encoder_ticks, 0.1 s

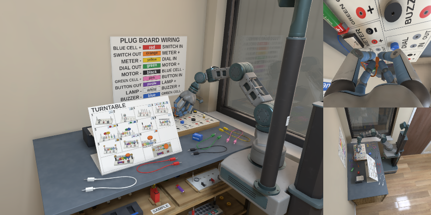R joints 51 -52 42 72 -41 45 -84, 676 46 88, 19 47 -86, -53 79 31, 17, tips 0 -18 157, 17 0 157, 0 18 157, -18 0 157. Torso joints 562. Base. Camera -468 866 610, 81 -49 -33, -51 -86 2
2630,1460,2531,2867,1581,2560,1087,17,0,-18,157,17,0,157,0,18,157,-18,0,157,562,0,0,2048

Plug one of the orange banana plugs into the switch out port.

2630,1461,2538,2867,1583,2556,1082,2,0,-18,157,17,0,157,0,4,150,-5,0,150,562,0,0,2048
